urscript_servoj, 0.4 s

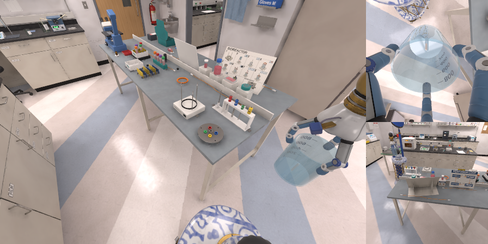R joints -7 -13 -25 99 -5 93 -18, 324 -122 361, -1 0 -100, 100 0 -1, 97, tips 0 -59 147, 48 27 147, -48 27 147. Torso joints 528. Base. Head 14 45. Camera 20 171 695, 68 17 -71, 24 -97 0
servoj([-0.1193, -0.2253, -0.4391, 1.7359, -0.0919, 1.6160, -0.3165])
rq_move(81)
set_thumb([0.000, -0.059, 0.147])
set_index([0.048, 0.027, 0.147])
set_middle([-0.048, 0.027, 0.147])
set_torso([0.528])
set_base([0.000, 0.000, 0.0000])
set_head([0.2469, 0.7856])

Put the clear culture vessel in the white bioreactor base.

servoj([-0.1187, -0.2231, -0.4413, 1.7328, -0.0913, 1.6174, -0.3193])
rq_move(108)
set_thumb([0.000, -0.040, 0.146])
set_index([0.020, 0.011, 0.142])
set_middle([-0.019, 0.013, 0.142])
set_base([-0.008, 0.083, -0.0624])
